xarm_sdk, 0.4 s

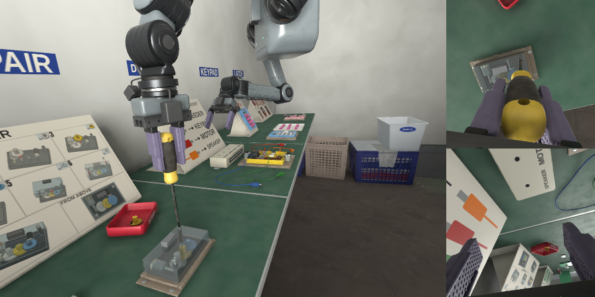R 292 49 160, 35 51 -79, -82 58 0, 94. L 400 596 188, 0 -1 -100, -78 -62 1, 36. Base. Camera 309 1042 320, -3 -97 -25, -100 5 -7
right.set_servo_cartesian([291.9, 49.4, 160.2, 179.8, 38.1, -125.3])
right.set_gripper_position(850)
left.set_servo_cartesian([400.3, 595.8, 187.6, 179.5, -0.6, -51.5])
left.set_gripper_position(323)
base.move(0.0, 0.0, 0.0)

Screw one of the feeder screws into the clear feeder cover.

right.set_servo_cartesian([291.3, 49.1, 160.1, 179.8, 38.1, -125.3])
left.set_servo_cartesian([398.2, 599.4, 202.5, 180.3, 0.1, -38.1])
left.set_gripper_position(0)
base.move(0.0, -0.1, 0.0)
